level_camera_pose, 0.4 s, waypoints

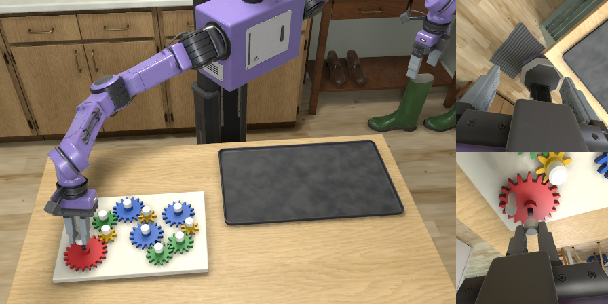R -365 947 713, -2 95 -32, 100 1 -5, 21. L 566 787 1205, 0 100 0, -75 0 -66, 94. Base. Camera 1912, 0 68 73, 100 1 0
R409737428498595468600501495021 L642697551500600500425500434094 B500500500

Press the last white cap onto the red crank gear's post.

R408740428497595468600501494000
